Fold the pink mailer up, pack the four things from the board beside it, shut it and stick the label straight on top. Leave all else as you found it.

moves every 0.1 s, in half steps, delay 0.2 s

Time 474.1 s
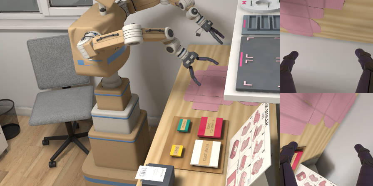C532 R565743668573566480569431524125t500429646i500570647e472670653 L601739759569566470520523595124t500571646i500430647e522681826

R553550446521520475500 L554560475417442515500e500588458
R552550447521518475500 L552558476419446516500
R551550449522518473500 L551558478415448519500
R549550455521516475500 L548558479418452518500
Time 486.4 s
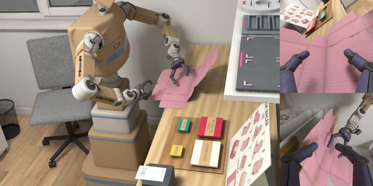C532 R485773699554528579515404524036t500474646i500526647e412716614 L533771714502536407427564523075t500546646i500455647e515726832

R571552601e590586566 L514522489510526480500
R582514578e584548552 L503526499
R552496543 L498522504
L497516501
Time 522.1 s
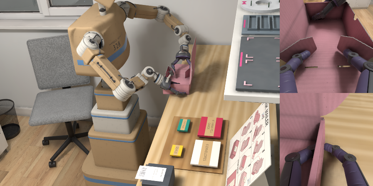C532 R534783692582555485481502402000t500483645i500500645e454740645 L537778750478550416403500525071t500545646i500457646e515718845

L509492537
hold
hold
R497498501500500500500 L498498499
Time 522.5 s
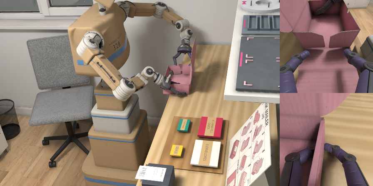C532 R534783692582555485481502402000t500483645i500500645e454740645 L540776764478550416403500525073t500545646i500455646e512714854

hold
hold
hold
hold
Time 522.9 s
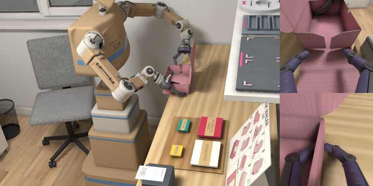C532 R533783692581556486482502402000t500483645i500500645e452741645 L540776764478550416403500525073t500545646i500455646e512714853

R503506495496502494500 L498498499
R506510492493504492500 L500500500
R506512492 L501502498
hold
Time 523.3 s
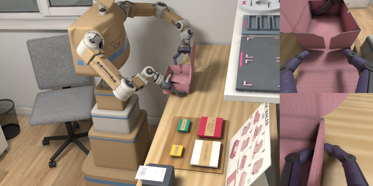C532 R534783692583554485481502402000t500483645i500500645e454740645 L540776764478550416403500525073t500545646i500455646e512714853

hold
hold
L492492545500468491500t500494500i500506500
L485488591500434482500t500488500i500512500
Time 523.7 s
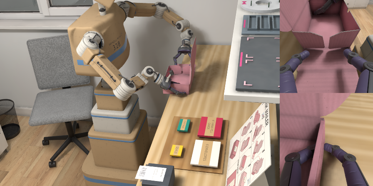C532 R534783692582555484480501402000t500483645i500500645e455740646 L540777764478550416403500525073t500545646i500455646e513714853

R504510495495502491500 L473484616502416477500t500488500i500512500
L465486605502416479500t500488500i500512500
L447496581502422481500t500499500i500502500
R500498504500500500500 L491502500501500503500t500493498i500511498
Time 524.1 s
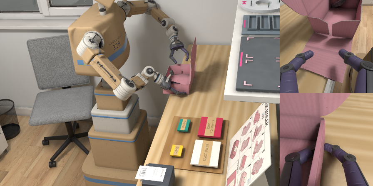C532 R534783692582555484480501402000t500483645i500500645e455740646 L537776778516552416401510487051t500534646i500466646e495713874

L491500500t500487496i500520495
L494498499500500500500t500483495i500524493
L492498498t500486496i500519494
Lt500491498i500512496
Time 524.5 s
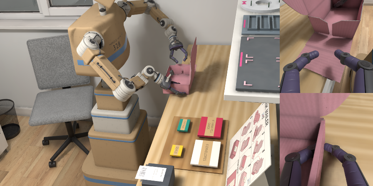C532 R533783692581556484480501402000t500483645i500500645e454741646 L538776779517552416401511487024t500522643i500481644e493713876

Lt500511505i500484506 B500497499
B500486499
Lt500512504 B500471500
Rt500515493i500478486 B501459500
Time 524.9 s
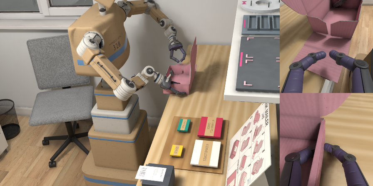C532 R534783691582555483480501402000t500483645i500500645e455740646 L537776778516552416401510487015t500518644i500487643e493713875

Rt500516493i500477486 B501457500
Rt500517493i500476485 B501464500
B500480500
hold
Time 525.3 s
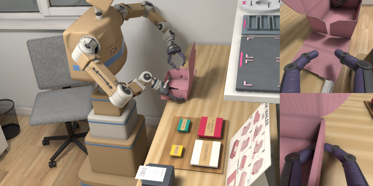C532 R529783675582555484479502402000t500483645i500500645e450740631 L533775761516552416401511487034t500526646i500475646e489713861

hold
hold
hold
R495500496500500500500 L482494529502472492500
